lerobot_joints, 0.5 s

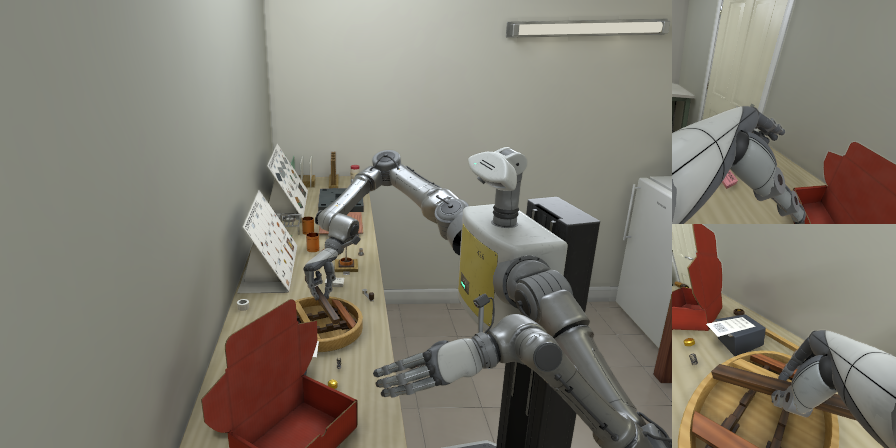R joints 69 95 -81 122 -97 22 -136, 513 -244 103, 2 42 -91, 97 21 12, 7, tips 16 34 134, 17 65 135, 7 48 68, -11 46 61. L joints -11 62 51 130 -113 63 -107, 479 433 309, 70 -51 -50, -69 -67 -28, 104, tips 9 10 133, 25 -112 135, 6 -113 135, -11 -113 131. Torso joints 676. Base. Camera 752 1268 948, -18 -91 -37, -98 20 -2
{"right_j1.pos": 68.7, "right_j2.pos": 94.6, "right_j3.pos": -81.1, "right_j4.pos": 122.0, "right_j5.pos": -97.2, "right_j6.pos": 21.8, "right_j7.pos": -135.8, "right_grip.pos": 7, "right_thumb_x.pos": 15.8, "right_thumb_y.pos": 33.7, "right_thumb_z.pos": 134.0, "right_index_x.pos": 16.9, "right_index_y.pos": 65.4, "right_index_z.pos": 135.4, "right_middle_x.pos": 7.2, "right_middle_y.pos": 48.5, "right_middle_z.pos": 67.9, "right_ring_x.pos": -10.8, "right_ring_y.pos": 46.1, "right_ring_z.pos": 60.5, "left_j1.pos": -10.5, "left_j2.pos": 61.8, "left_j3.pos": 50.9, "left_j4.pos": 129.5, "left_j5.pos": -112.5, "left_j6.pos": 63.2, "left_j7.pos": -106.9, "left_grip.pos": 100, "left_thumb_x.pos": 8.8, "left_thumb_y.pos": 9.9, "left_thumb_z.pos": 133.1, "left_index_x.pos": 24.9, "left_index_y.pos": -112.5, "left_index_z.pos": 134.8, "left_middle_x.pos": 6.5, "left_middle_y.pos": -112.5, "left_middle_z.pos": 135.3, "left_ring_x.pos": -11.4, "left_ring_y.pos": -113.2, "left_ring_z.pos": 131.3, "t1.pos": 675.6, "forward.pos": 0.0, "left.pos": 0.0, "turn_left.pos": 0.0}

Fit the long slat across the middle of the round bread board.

{"right_j1.pos": 67.2, "right_j2.pos": 89.1, "right_j3.pos": -84.8, "right_j4.pos": 117.1, "right_j5.pos": -92.4, "right_j6.pos": 18.2, "right_j7.pos": -134.0, "right_grip.pos": 0, "right_thumb_x.pos": 16.8, "right_thumb_y.pos": 40.9, "right_thumb_z.pos": 132.1, "right_index_x.pos": 17.9, "right_index_y.pos": 59.2, "right_index_z.pos": 133.5, "right_middle_x.pos": 7.2, "right_middle_y.pos": 48.5, "right_middle_z.pos": 69.9, "right_ring_x.pos": -10.8, "right_ring_y.pos": 46.1, "right_ring_z.pos": 62.2, "left_j1.pos": -10.6, "left_j2.pos": 61.8, "left_j3.pos": 51.0, "left_j4.pos": 129.5, "left_j5.pos": -112.4, "left_j6.pos": 63.1, "left_j7.pos": -107.0, "left_grip.pos": 100, "left_thumb_x.pos": 8.8, "left_thumb_y.pos": 9.9, "left_thumb_z.pos": 133.1, "left_index_x.pos": 24.9, "left_index_y.pos": -112.5, "left_index_z.pos": 134.8, "left_middle_x.pos": 6.5, "left_middle_y.pos": -112.5, "left_middle_z.pos": 135.3, "left_ring_x.pos": -11.4, "left_ring_y.pos": -113.2, "left_ring_z.pos": 131.3, "t1.pos": 675.4, "forward.pos": 0.0, "left.pos": 0.1, "turn_left.pos": 0.0}
